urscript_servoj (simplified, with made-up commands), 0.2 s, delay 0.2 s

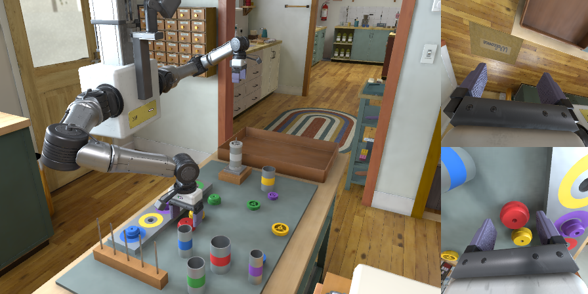R joints 96 65 -115 110 -94 71 144, 462 -366 882, -1 0 -100, -99 15 1, 75. L joints -8 89 35 113 100 -115 24, 345 517 1135, 0 0 -100, 0 -100 0, 94. Torso joints 460. Base. Camera 878 -1160 1513, -32 86 -40, 93 36 0
right: servoj([1.6779, 1.1319, -2.0108, 1.9167, -1.6421, 1.2364, 2.5088])
right: rq_move(52)
left: servoj([-0.1453, 1.5482, 0.6183, 1.9664, 1.7433, -2.0140, 0.4251])
left: rq_move(0)
set_torso([0.460])
set_base([0.000, 0.000, 0.0000])

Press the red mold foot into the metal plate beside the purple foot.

right: servoj([1.6290, 1.1178, -2.0201, 1.8989, -1.6845, 1.1867, 2.5209])
right: rq_move(133)
left: servoj([-0.1456, 1.5488, 0.6179, 1.9662, 1.7436, -2.0129, 0.4251])
set_base([0.000, 0.000, 0.0002])
